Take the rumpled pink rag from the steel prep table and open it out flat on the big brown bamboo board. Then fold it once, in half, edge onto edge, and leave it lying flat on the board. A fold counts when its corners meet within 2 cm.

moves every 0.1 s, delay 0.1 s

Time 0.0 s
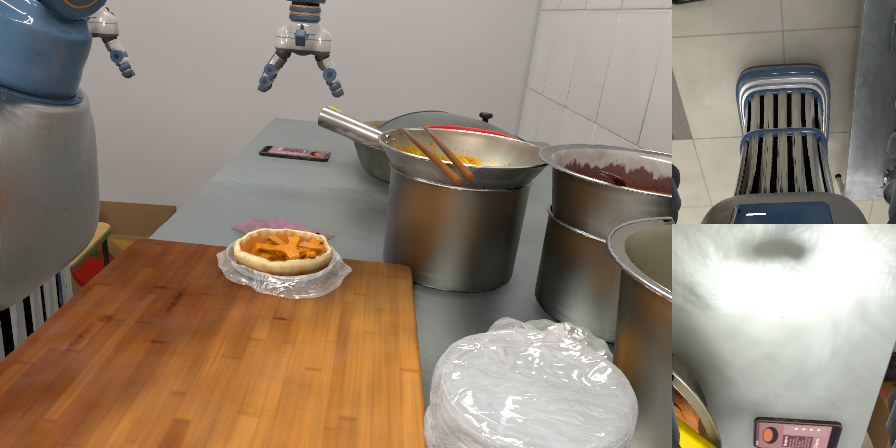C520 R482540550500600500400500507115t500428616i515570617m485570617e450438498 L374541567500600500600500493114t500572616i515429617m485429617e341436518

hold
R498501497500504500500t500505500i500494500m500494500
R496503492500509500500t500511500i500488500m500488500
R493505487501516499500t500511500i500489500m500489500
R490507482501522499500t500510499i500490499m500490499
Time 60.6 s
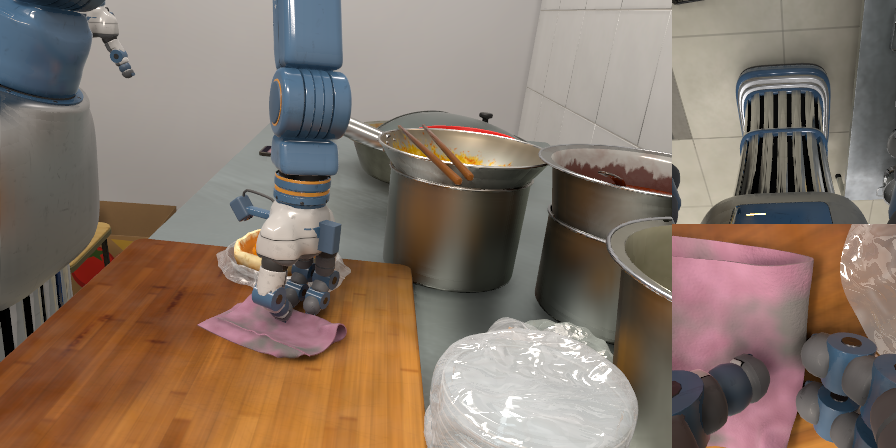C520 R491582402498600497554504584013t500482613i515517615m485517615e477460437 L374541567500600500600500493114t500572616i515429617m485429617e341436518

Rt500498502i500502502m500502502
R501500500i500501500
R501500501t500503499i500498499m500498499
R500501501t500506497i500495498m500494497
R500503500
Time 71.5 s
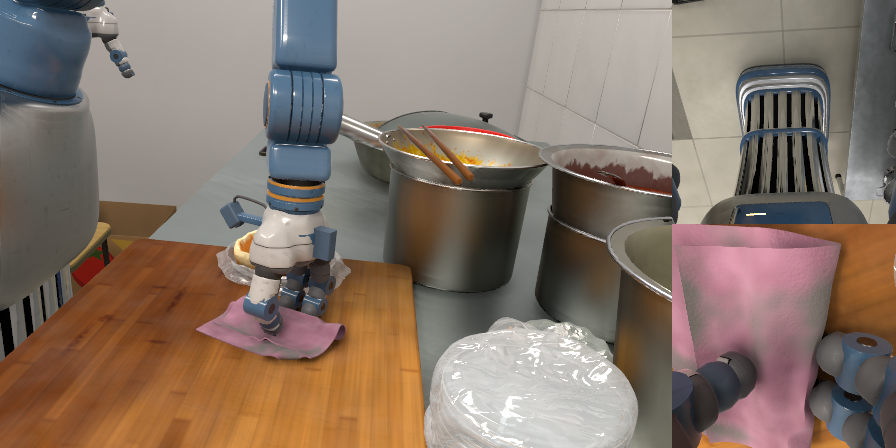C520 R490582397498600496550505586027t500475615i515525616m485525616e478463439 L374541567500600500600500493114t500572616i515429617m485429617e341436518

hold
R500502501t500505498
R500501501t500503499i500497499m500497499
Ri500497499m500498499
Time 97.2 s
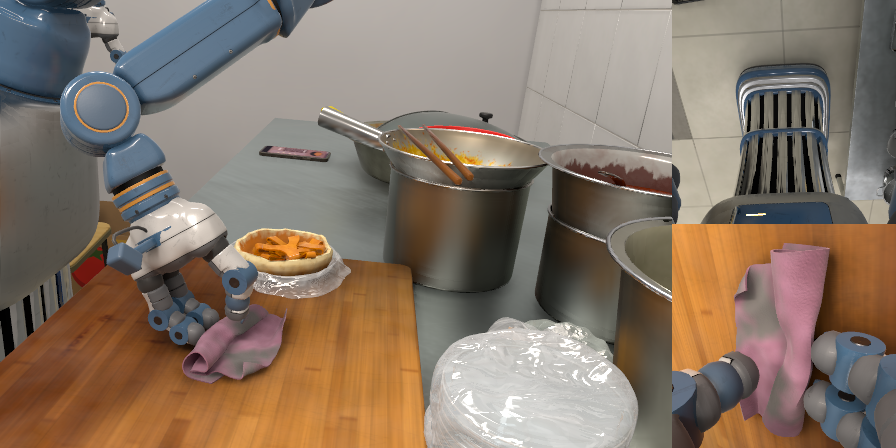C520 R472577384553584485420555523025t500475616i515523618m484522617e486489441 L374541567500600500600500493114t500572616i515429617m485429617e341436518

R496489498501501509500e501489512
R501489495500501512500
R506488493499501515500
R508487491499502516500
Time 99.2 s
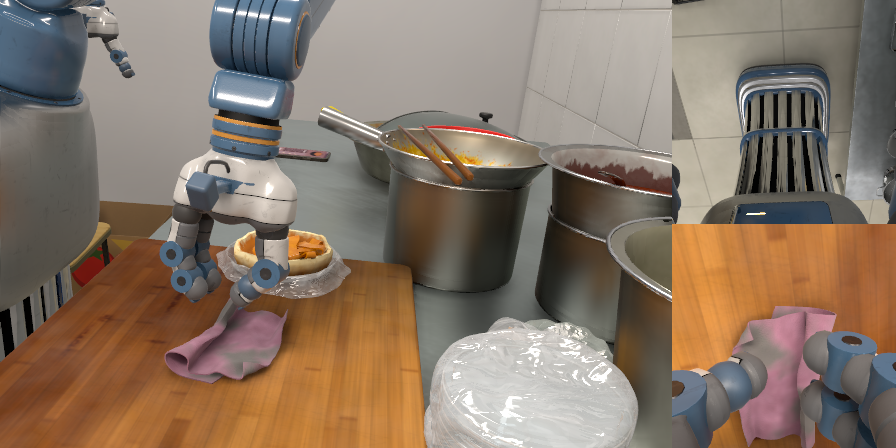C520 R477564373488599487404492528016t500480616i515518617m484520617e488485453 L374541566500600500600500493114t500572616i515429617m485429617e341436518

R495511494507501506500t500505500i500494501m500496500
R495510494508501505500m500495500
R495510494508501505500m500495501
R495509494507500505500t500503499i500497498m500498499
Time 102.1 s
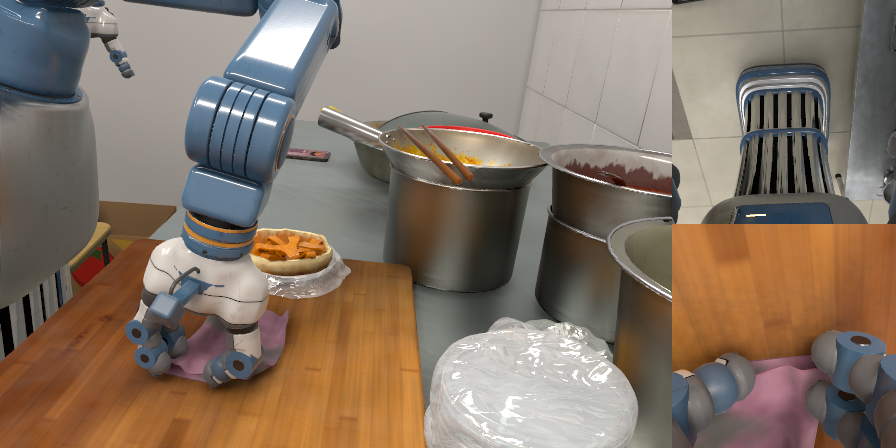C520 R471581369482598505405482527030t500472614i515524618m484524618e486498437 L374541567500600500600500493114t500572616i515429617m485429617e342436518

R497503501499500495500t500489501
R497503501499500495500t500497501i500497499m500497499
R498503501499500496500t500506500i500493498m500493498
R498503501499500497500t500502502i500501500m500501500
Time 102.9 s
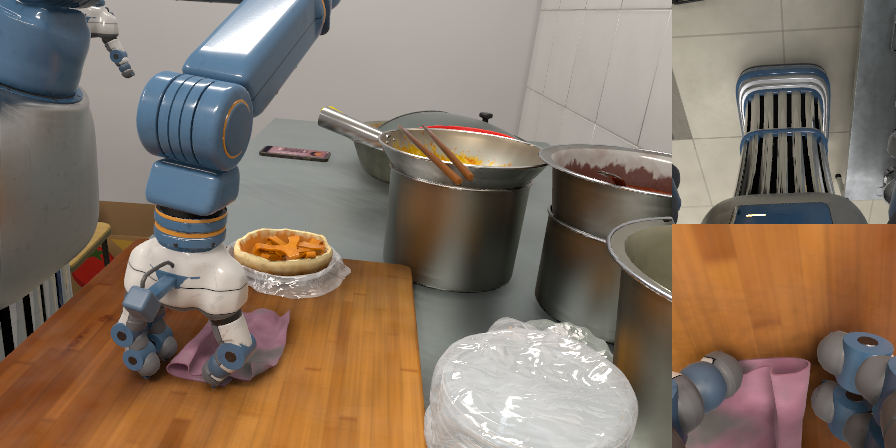C520 R469582370494600501404494527037t500467615i515526617m484527617e486493437 L374541567500600500600500493114t500572616i515429617m485429617e341436518

Ri500497499m500497499
Rt500505498i500493498m500494498
R499501500t500504500i500498500m500498500
R499494500t500509501i500496501m500496501
R501486501t500509501i500497501
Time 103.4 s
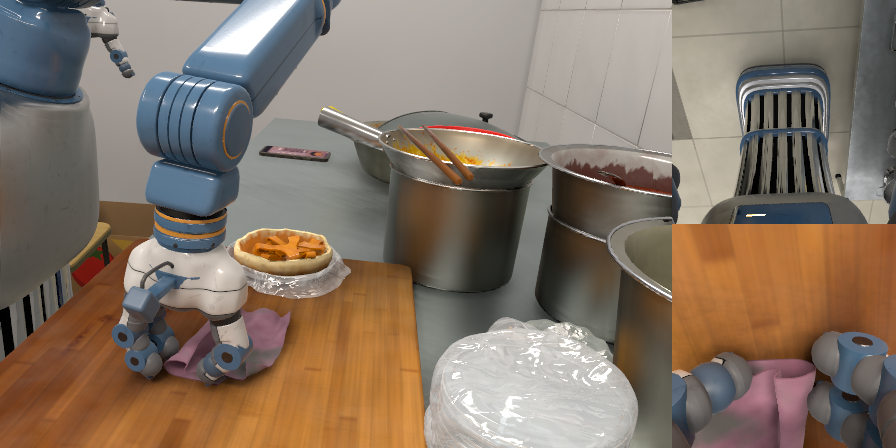C520 R469581370493600502404493527029t500472615i515523617m484524617e486493437 L374541567500600500600500493114t500572616i515429617m485429617e341436518

R507484505t500504500i500496500m500496500e502491510
R513487510t500504500i500496500m500495500e503494514
R519492515t500504498i500496498m500496498
R522497517t500502500i500498500m500498500
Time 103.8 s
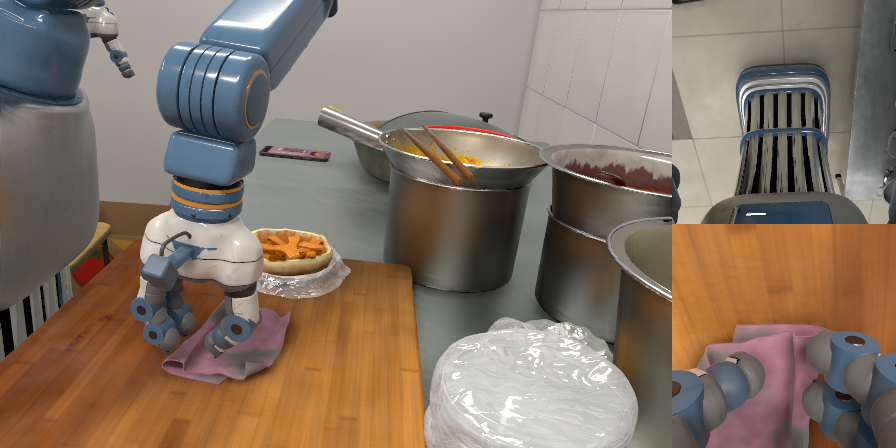C520 R473575373493600502404493527019t500479616i515520618m484520617e486490441 L374541567500600500600500493114t500572616i515429617m485429617e341436518

R523500518t500502499i500498499m500498499
R522501517t500505498i500495498m500496498
R516504512t500500501i500499500m501500500
R509506507t500503499i500498499m500498499
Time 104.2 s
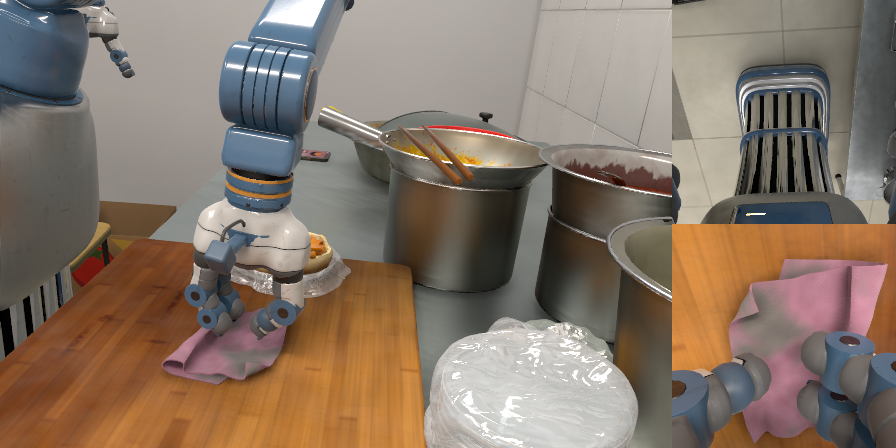C520 R482575381493600502404493527012t500483614i515517616m484518616e488488449 L374541567500600500600500493114t500572616i515429617m485429617e341436518

R504507503t500498501i500502501m500501501
R501508501t500498501
R500508500
R500508499m500500501
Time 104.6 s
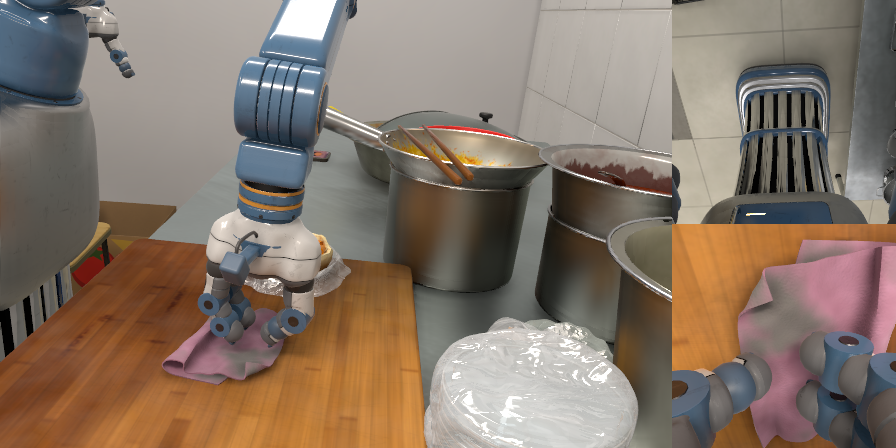C520 R484579382493600502404492527013t500482615i515517617m485518617e488490450 L374541567500600500600500493114t500572616i515429617m485429617e341436518

R500508499
R500507500
R500504500
hold
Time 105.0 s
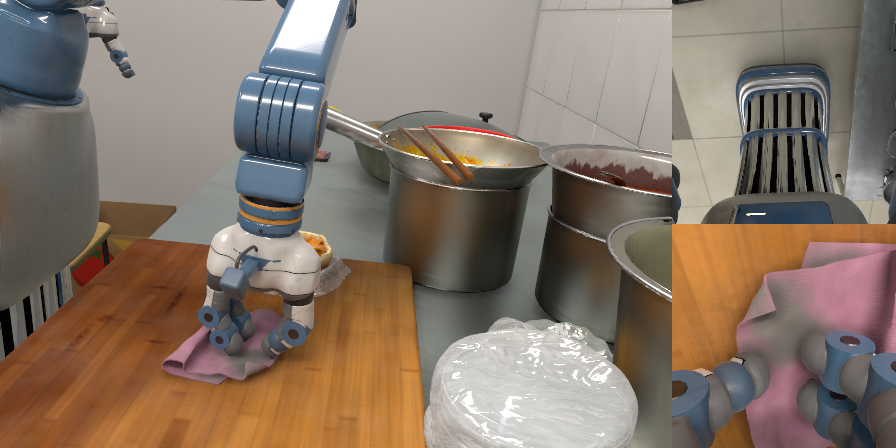C520 R484582382493600502404493527014t500481615i515518617m485518617e488492449 L374541567500600500600500493114t500572616i515429617m485429617e341436518

hold
R498502501500500500500t500496501i500503501m500503500
R496502501500500499500t500488501i500509501m500509500
R496502501t500481500i500514500m500514500
R497502501t500474499i500517500m500518500
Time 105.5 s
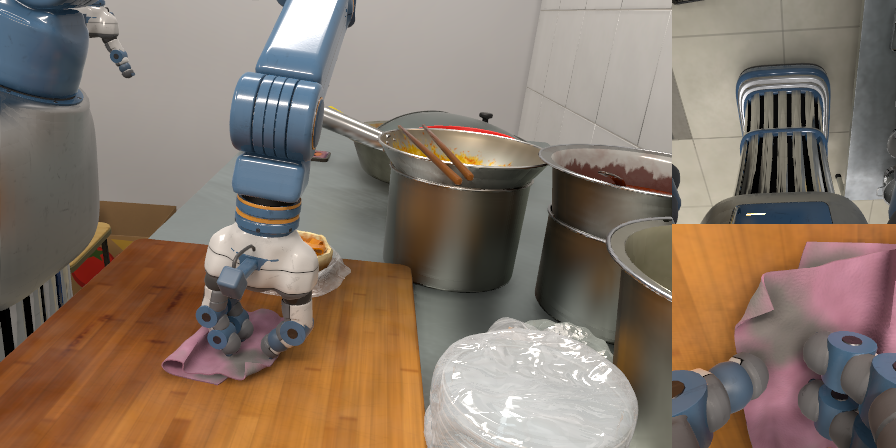C520 R483582382494600501404494527018t500479615i515520617m485520617e488491449 L374541567500600500600500493114t500572616i515429617m485429617e341436518

R498502501500500499500t500471498i500518500m500518500
R497502501t500474497
R497502501t500480497
R497501501500500500500
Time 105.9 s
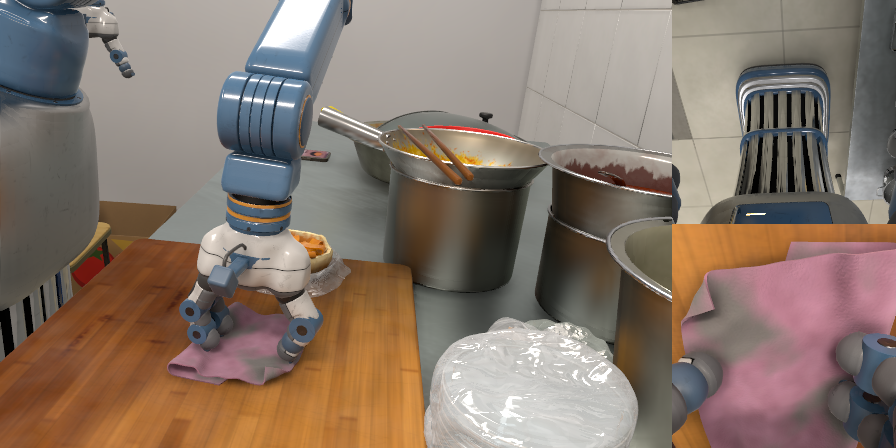C520 R482582382496600501404495527062t500453614i515537618m485538618e488490449 L374541567500600500600500493114t500572616i515429617m485429617e341436518

R497500501t500496501i500499500m500499500
R497500501t500510503i500495499m500495499
R496500501t500517503i500491499m500492499e500501501
R496500501500500499500t500520501i500490498m500490498e500501501
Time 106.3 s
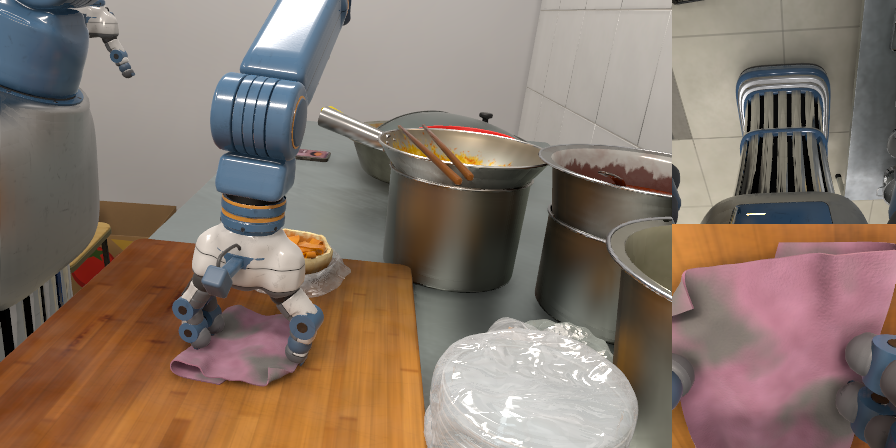C520 R481582383496600501404496527073t500444614i515539617m485539617e488490449 L374541567500600500600500493114t500572616i515429617m485429617e341436518

R496501501e500501501
R497501501i500495499e500500500
R497501501i500496500m500496500e501502502
R497501501i500498501m500498501e501502502
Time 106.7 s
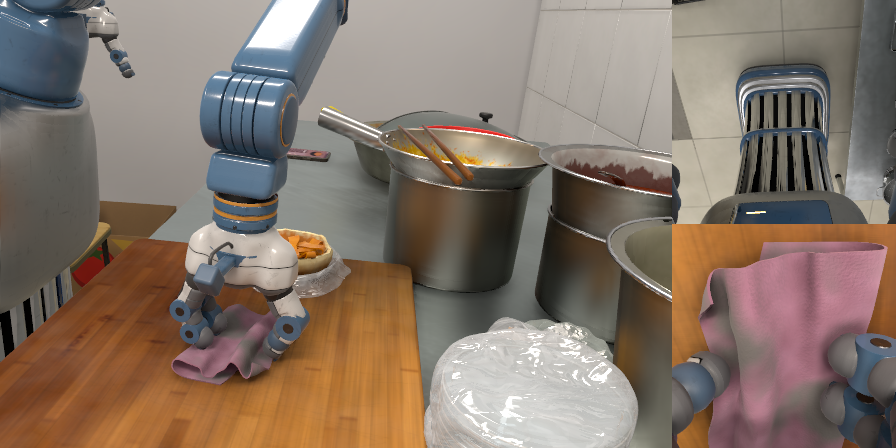C520 R479582383497600501404497527046t500462615i515531616m485531616e488490450 L374541567500600500600500493114t500572616i515429617m485429617e341437518

R498501501t500500501
R498501500500500500500
hold
R499501500
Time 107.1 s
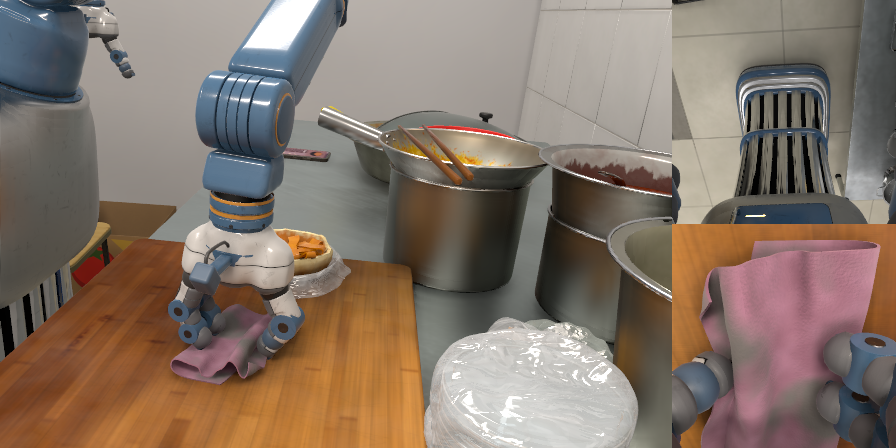C520 R478582383497600501404497527044t500463615i515529617m485529617e488490450 L374541567500600500600500493114t500572616i515429617m485429617e342436518

hold
hold
R500494500t500498501i500502501m500502501
R500487500t500491501i500512502m500512502
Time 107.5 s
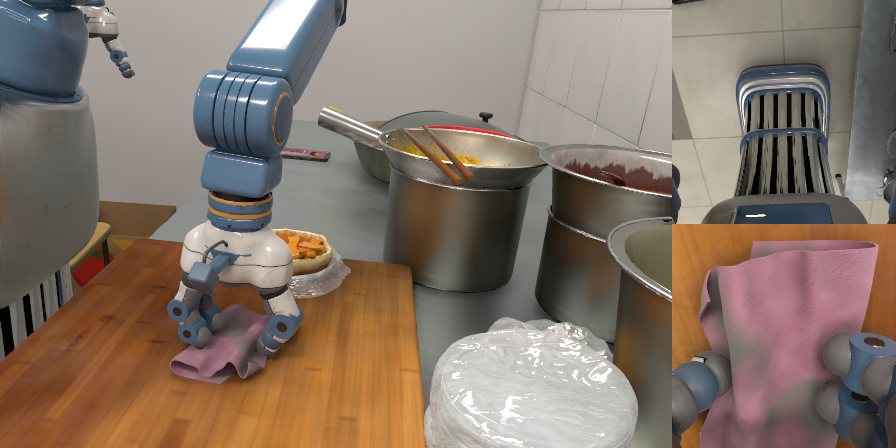C520 R478582384497600501404497527044t500462616i515529617m485529617e488490450 L374541567500600500600500493114t500572616i515429617m485429617e342436518

R499483497499500500500t500484500i500523501m500523501
R498482494498500500500t500482500i500525500m500524500
R498484489495500501500
R496486484492500502500
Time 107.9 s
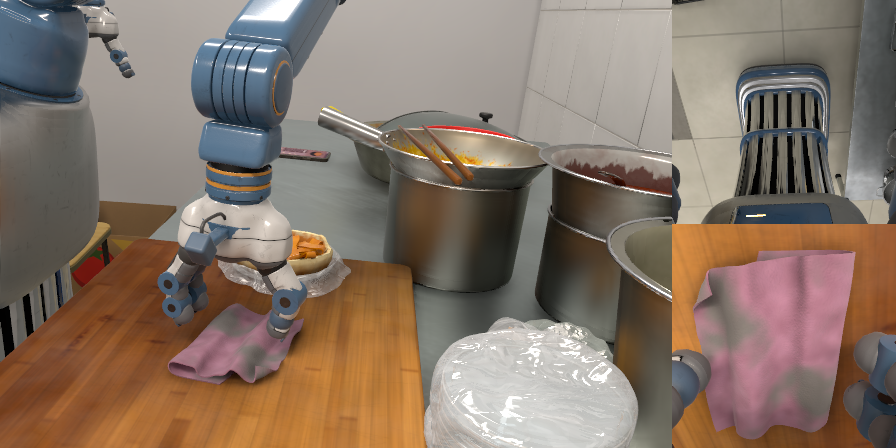C520 R478574382497600498404498528078t500448616i515548619m485548618e488486451 L374541567500600500600500493114t500572616i515429617m485429617e342436518

R495488481491500502500m500505499
R495489480491500501500
R496491483492499501500
R497492487493500501500
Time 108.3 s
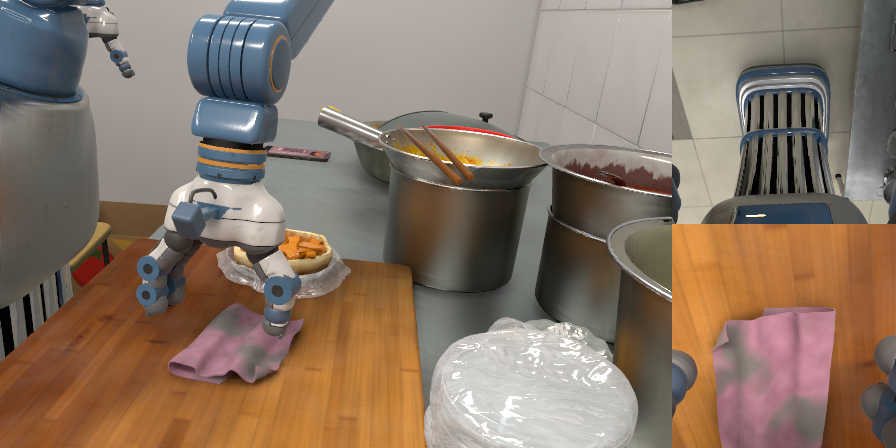C520 R476569374495599485404499527090t500443616i515555618m485555617e488484452 L374541567500600500600500493114t500572616i515429617m485429617e342436518

R498495493
R499499498499500500500
R500500499
hold
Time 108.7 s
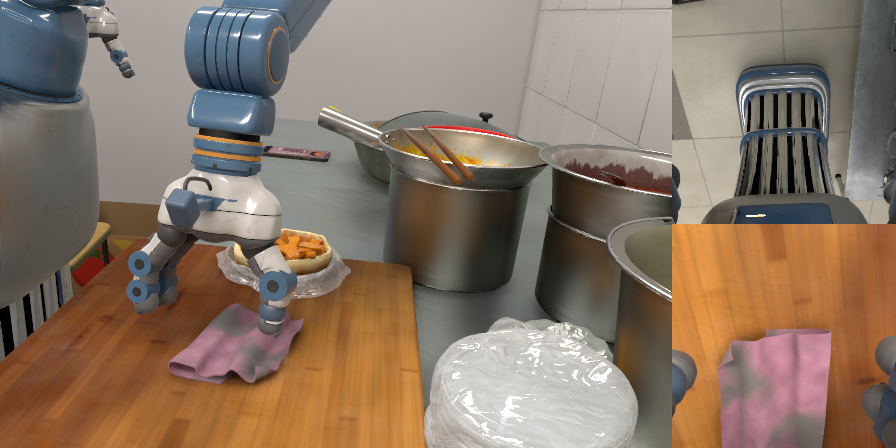C520 R475568371494598480404500527090t500443616i515556618m485555617e488484452 L374541567500600500600500493114t500572616i515429617m485429617e342436518

Rt500502500i500498500m500497500
R502501502501500500500t500507500i500492500m500492500
R503503504502500500500t500511500i500489500m500488500
R504504505502500500500t500511500i500489500m500488500
R504504505502500500500t500511500i500489500m500488500
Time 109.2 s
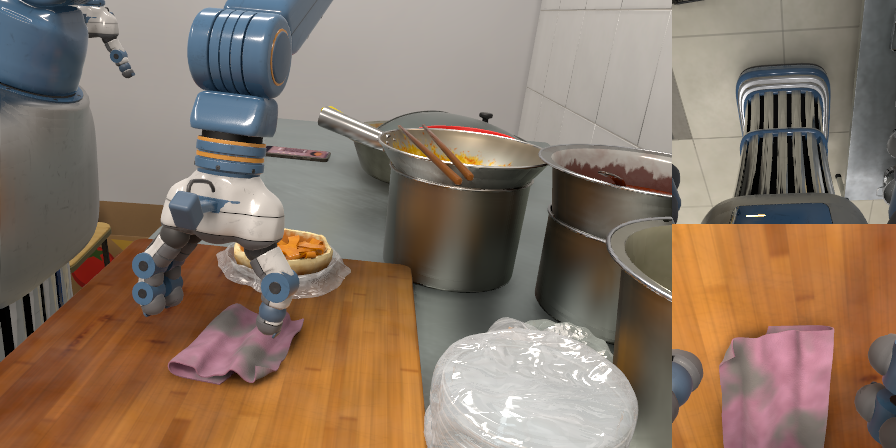C520 R476568372494598482404500527079t500448616i515550618m485550617e488484452 L374541567500600500600500493114t500572616i515429617m485429617e342436518

R504504505502500500500t500511500i500488500m500488500
R504503504503500500500t500512500i500488500m500488500e500504500
R505503504503500500500t500512500i500488500m500488500e500504500
R504503504502500500500t500513500i500487500m500488500e500502500
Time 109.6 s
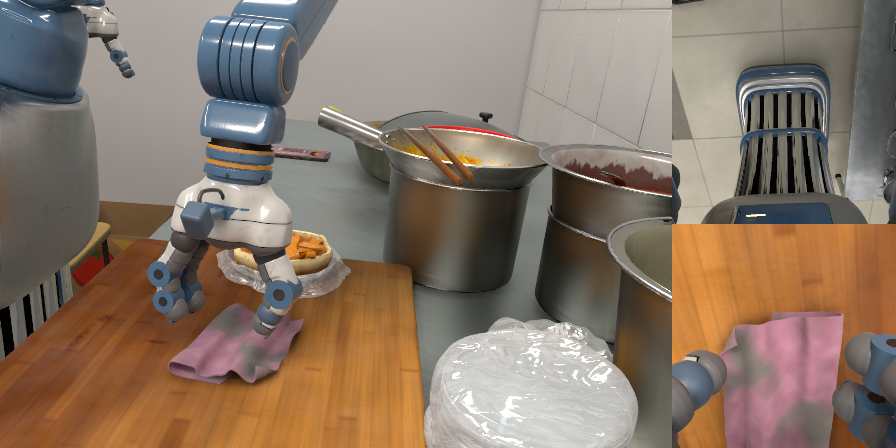C520 R478570374494599485404498527055t500460616i515538618m485537618e488485452 L374541567500600500600500493114t500572616i515429617m485429617e341436518

R504503505502500500500t500513500i500487500m500488500e500500499
R504504505503500500500t500503499i500497499m500497499e500501499
R504504504t500507497i500494498m500494498e500502499
R504503504502500500500t500504500i500495500m500496500e500501499
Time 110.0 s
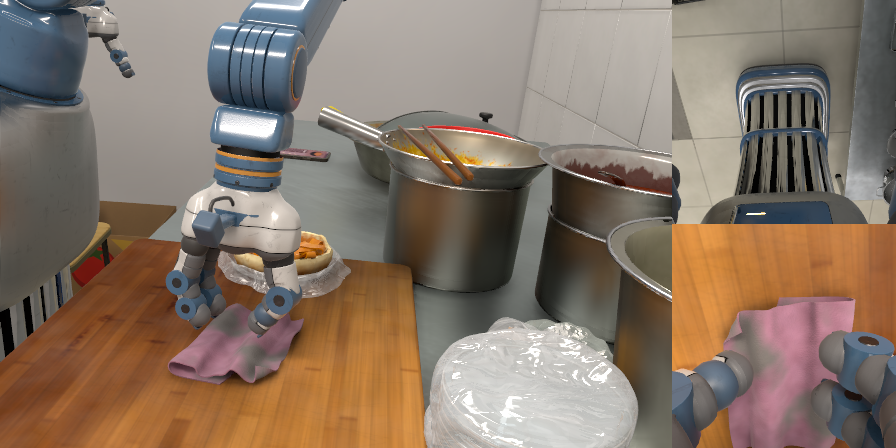C520 R480572376494599489404497527030t500473616i515526618m485525618e488486452 L374541567500600500600500493114t500572616i515429617m485429617e341436518

R504503505503500499500t500505499i500496499m500497499e500501499
R504503504t500507497i500494498m500495498
R504503504502500500500t500500501i500499500m500500501
R504503505503500500500t500502499i500497499m500498499
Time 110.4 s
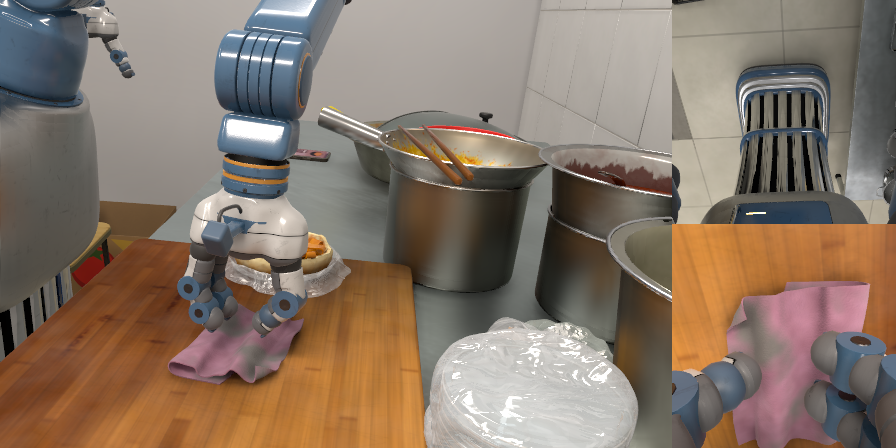C520 R481573378495600492404497527022t500478615i515522617m485522616e488487452 L374541567500600500600500493114t500572616i515429617m485429617e341437518

R504504505503500500500t500498502i500501501m500501501
R504504504502500500500t500501500i500499500m500499500
R503503504502500500500t500504498i500497499m500497499
R503503504502500500500t500499501i500501501m500500501
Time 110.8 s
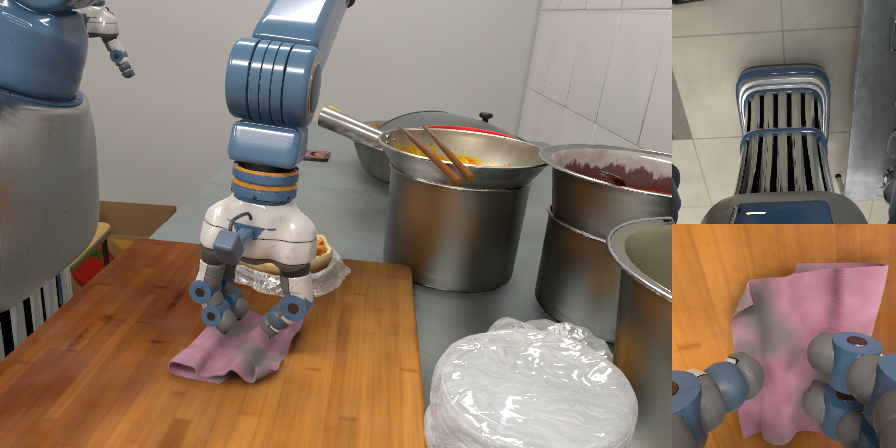C520 R483575380495600496404496527021t500478615i515521617m485521617e488487452 L374541567500600500600500493114t500572616i515429617m485429617e341437518

R504504504502500500500t500498501
R504504505503500500500
R504503505503500500500
R503503504502500500500
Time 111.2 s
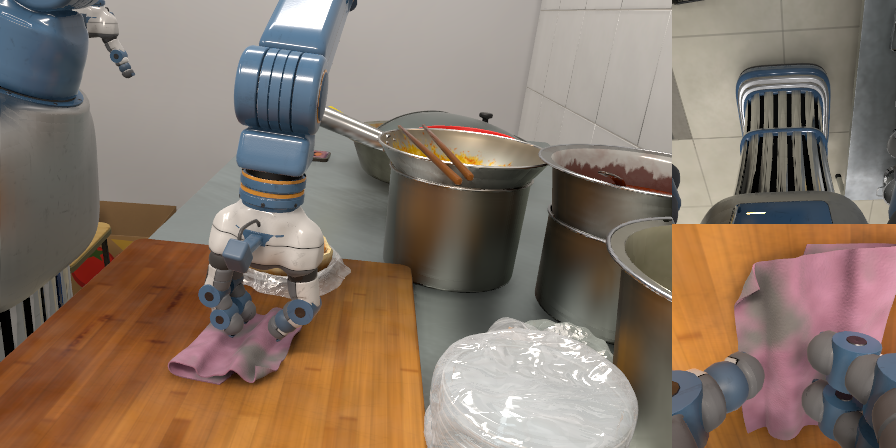C520 R485576382495600500404495527021t500478616i515521617m485521617e488488452 L374541567500600500600500493114t500572616i515429617m485429617e341437518

R502502502
hold
hold
hold
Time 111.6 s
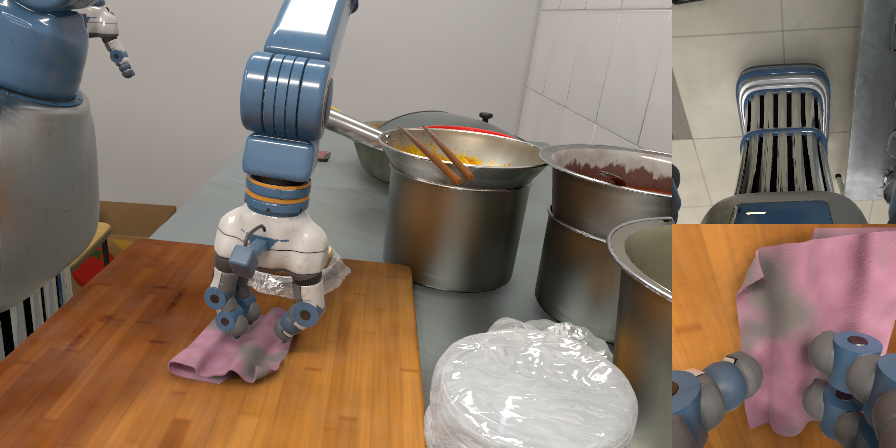C520 R486577383494600501404494527022t500477616i515522618m485521618e488488452 L374541567500600500600500493114t500572616i515429617m485429617e341437518

R500502500
R500504500
R500505499
R500506499
R500506500
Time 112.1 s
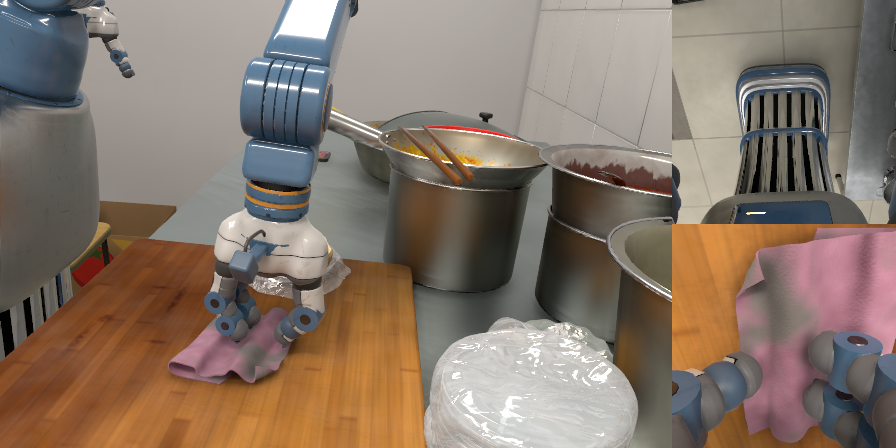C520 R486579383495600501404494527022t500477616i515522618m485521618e488489451 L374541567500600500600500493114t500572616i515429617m485429617e341437518

R500505501
R500505500
R500505500
R500503500
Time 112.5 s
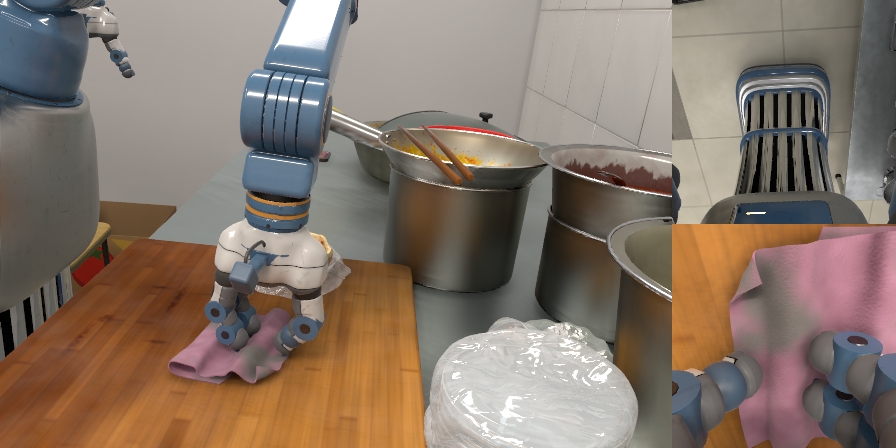C520 R486581383495600501404494527022t500477616i515522618m485521618e488491451 L374541567500600500600500493114t500572616i515429617m485429617e341437518

R499502500
hold
hold
R498502500t500502501i500497500m500497500
R497502501t500504501i500495500m500495500
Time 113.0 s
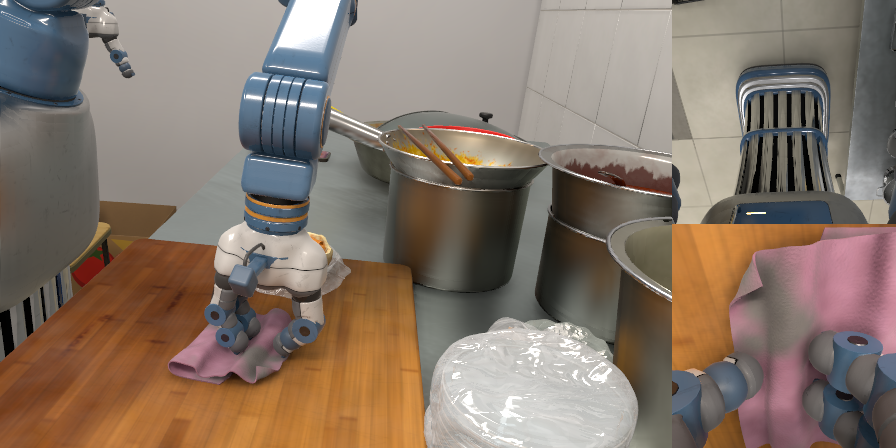C520 R486582383495600501404495527021t500478616i515522618m485521618e488491451 L374541567500600500600500493114t500572616i515429617m485429617e341437518

R496502501i500494500m500494500
R496502502t500505500i500494500m500494500
R496502502t500505500i500494500m500493501
R496502501t500505500i500493502m500493502
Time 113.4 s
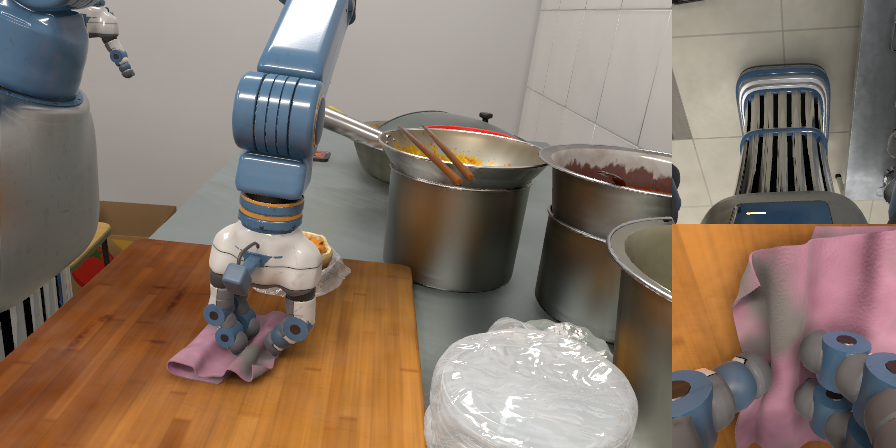C520 R485582383495600501404495527011t500483616i515516618m485516618e488491451 L374541567500600500600500493114t500572616i515429617m485429617e341437518

R496502501t500505500i500493502m500492501
Rt500505500i500493500m500494500
R498503501t500505500
Rt500505500i500497499m500498499
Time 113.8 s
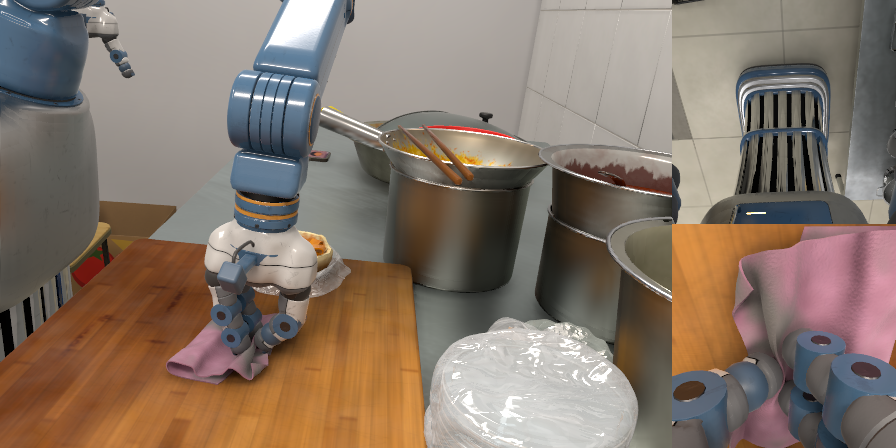C520 R483581384495600501404495527000t500488616i515508619m484507619e488490451 L374541567500600500600500493114t500572616i515429617m485429617e341437518

Rt500505500
Rt500505500
Rt500500499
hold
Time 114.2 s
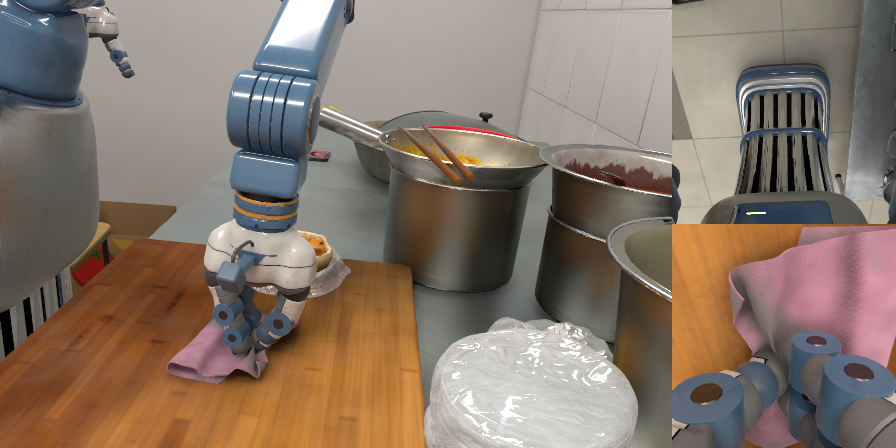C520 R483581384495600501404495527000t500492617i515508619m484508619e488490451 L374541567500600500600500493114t500572616i515429617m485429617e341437518

Ri500501500m501501501
Rt500506498i499500500m501500500
R500502501t500509496i500498499m501498499
R500498501t500511495i500496498m500496498
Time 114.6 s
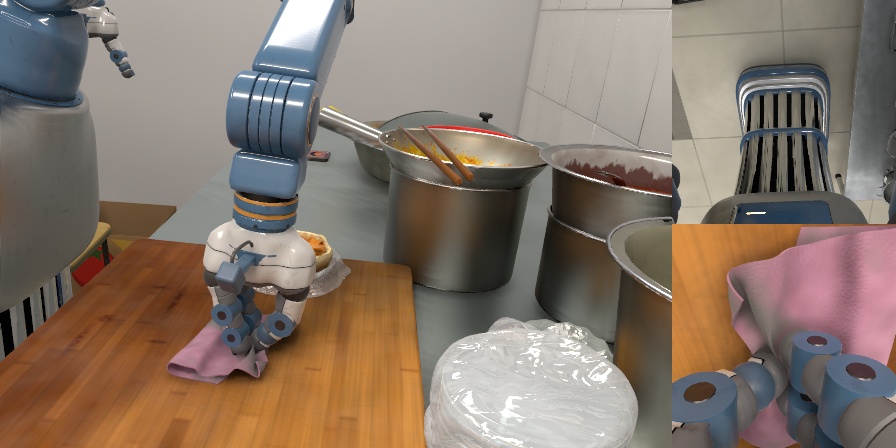C520 R483581384495600501404495527000t500491617i515507619m484507619e488490451 L374541567500600500600500493114t500572616i515429617m485429617e341437518

R498494501
R498491500e500496502
R497490500m501495497e500495503
R495491501e500496503
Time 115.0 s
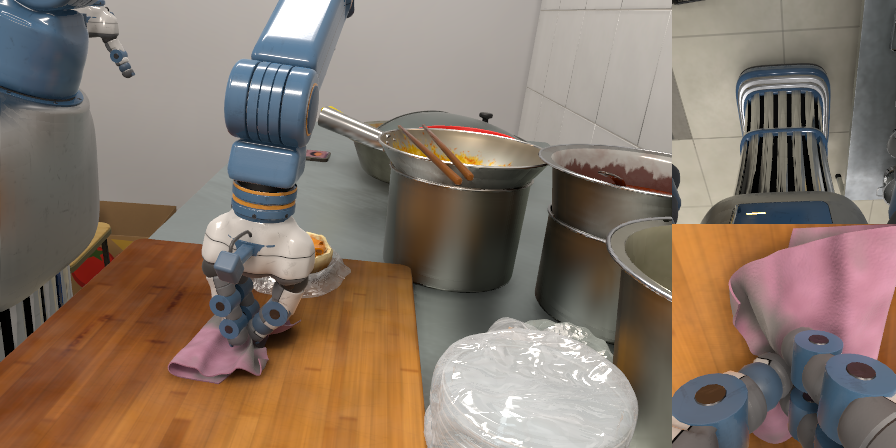C520 R483579384495600501404494527000t500493616i516508620m483508620e488489452 L374541567500600500600500493114t500572616i515429617m485429617e341436518

R493493501e500496502
R492495500e499495498
R490498500e499496497
R489499501e500500500
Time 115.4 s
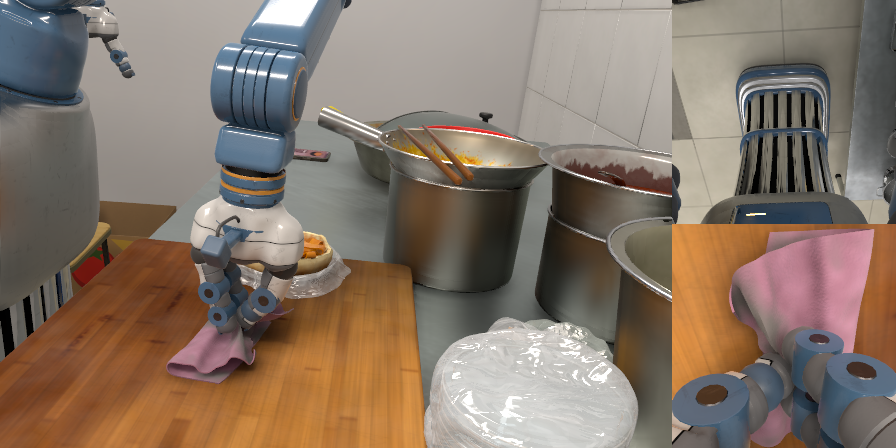C520 R479576384495600501404494527000t500494616i516508620m483509620e488487452 L374541566500600500600500493114t500572616i515429617m485429617e341436518

R490499501e500499500
R490500501
R490499500
R490499500
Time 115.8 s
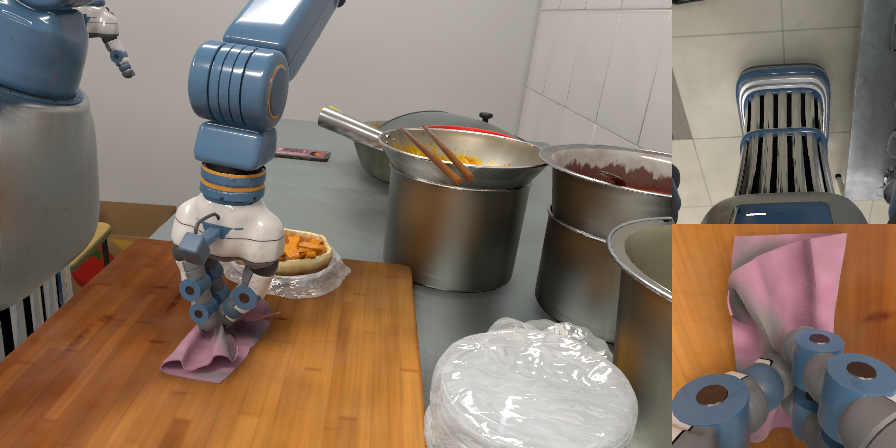C520 R475576385495600501404494527000t500494616i516508620m483509620e488486452 L374541567500600500600500493114t500572616i515429617m485429617e341436518

R491500500
R494500500
hold
hold
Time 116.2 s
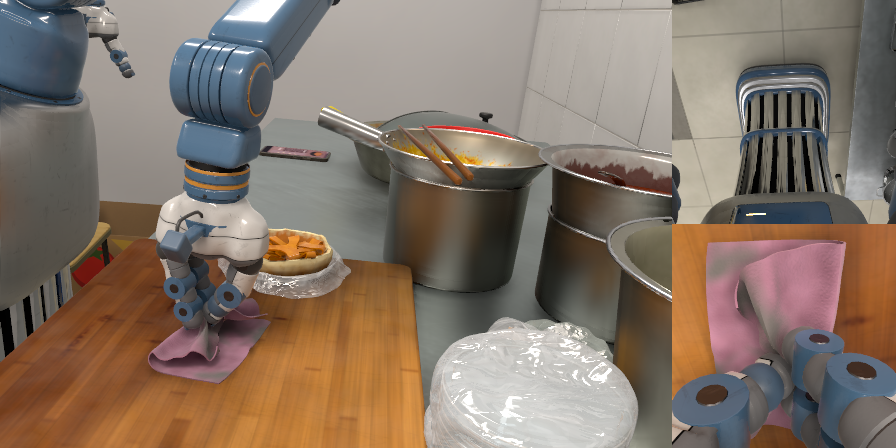C520 R472576385495600501404494527000t500494616i516508620m483509620e488485451 L374541567500600500600500493114t500572616i515429617m485429617e341436518

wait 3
R501503500
R501507500
R501509499
R502509499
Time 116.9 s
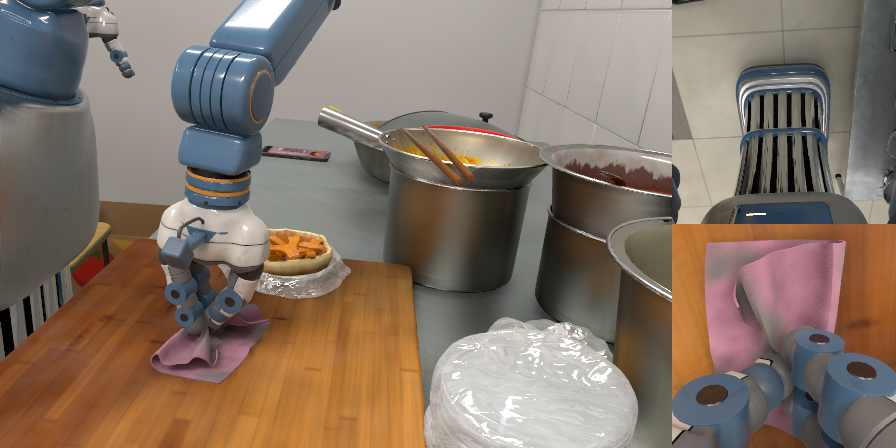C520 R472578385495600501404494527000t500494616i516508620m483509620e488486451 L374541567500600500600500493114t500572616i515429617m485429617e341436518

R502509500
R501508500
hold
R500501500
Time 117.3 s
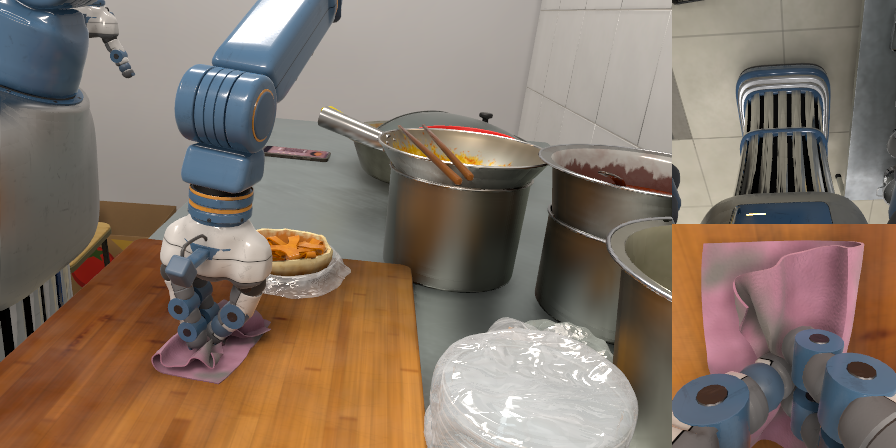C520 R473581385495600501404494527000t500494616i516508620m483509620e488489450 L374541567500600500600500493114t500572616i515429617m485429617e341436518

R500501500
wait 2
R502501499t500500498i499500499m501499499
R503501499t500488500i499509499m501509499
R503501499t500483500i499516499m501512498
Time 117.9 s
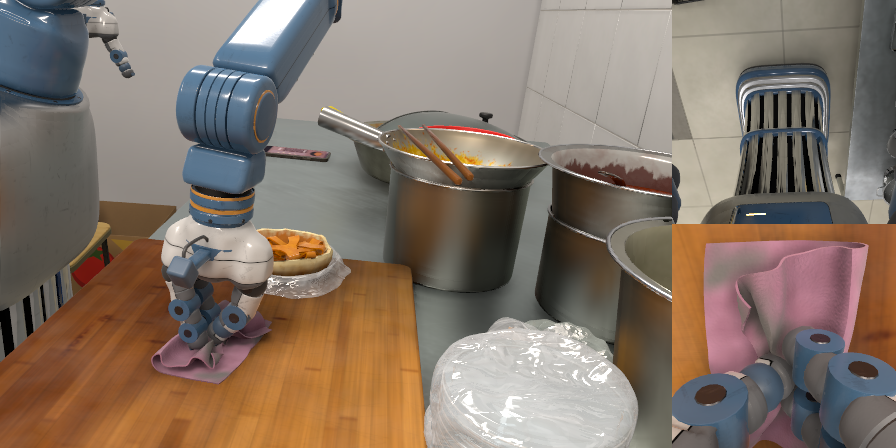C520 R473581384495600501404494527000t500494616i516509620m483509619e488489450 L374541567500600500600500493114t500572616i515429617m485429617e341436518

R503501499t500480501i499518499m501517498
R503501499t500483500i499516500m501515499
R503501499t500486500i500508499m501509500
R503501499t500489500
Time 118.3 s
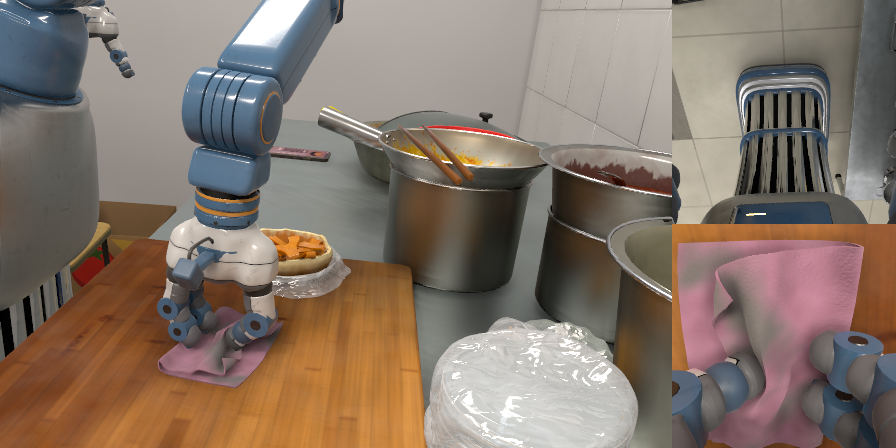C520 R474582384495600501404494527024t500477615i515524618m485523617e488489450 L374541567500600500600500493114t500572616i515429617m485429617e341436518

R504501499t500491500
R504501499m500501500
R503501499t500499500i500498499m500498499
R503501499t500507499i500494498m500494498
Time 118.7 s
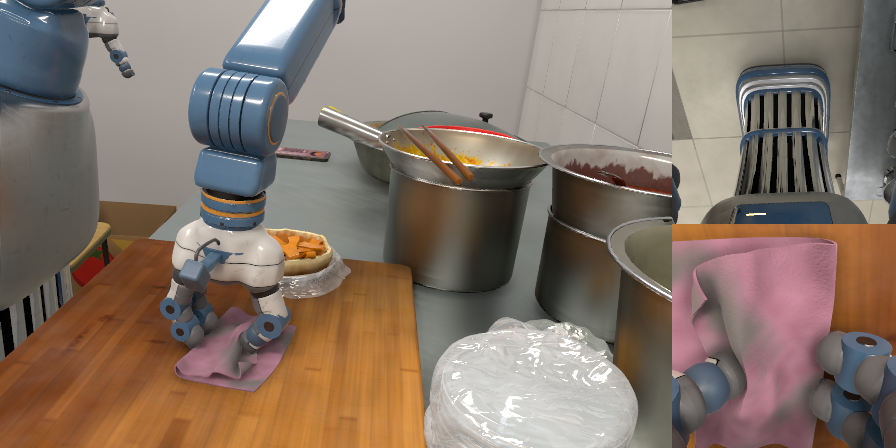C520 R476582384495600501404495527034t500469614i515525617m485525617e488490450 L374541567500600500600500493114t500572616i515429617m485429617e341436518

R503501499t500513496i500490496m500490496
Rt500514495i500489495m500489495
Ri500492497m500492497
R500500500t500503499i500497499m500497499
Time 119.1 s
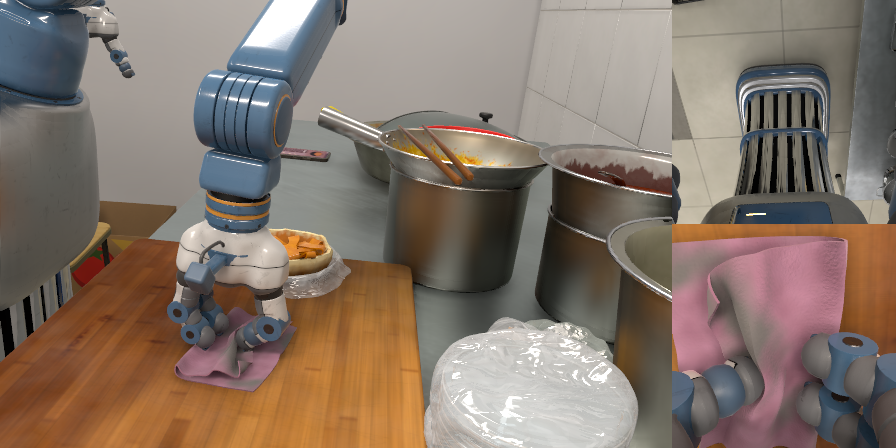C520 R477582383495600501404494527014t500480611i515516614m485516614e488490450 L374541567500600500600500493114t500572616i515429617m485429617e341436518

Rt500498503i500501502m500501502
Rt500495504i500503503m500503503
Rm500504503
Ri500502502
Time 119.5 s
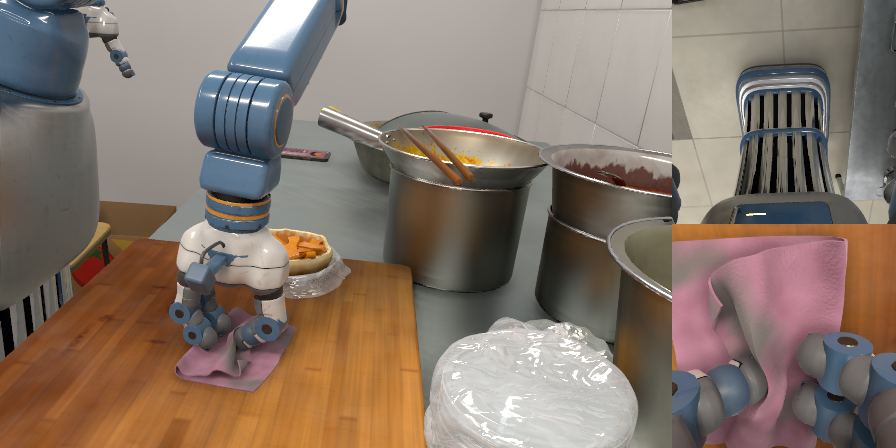C520 R477582383495600501404494527014t500480613i515516615m485516615e488490450 L374541567500600500600500493114t500572616i515429617m485429617e341436518

Rt500498501
R501500499500500499500t500498502i500501501
R502500499499500496500t500498502i500501501
R502501500498500493500
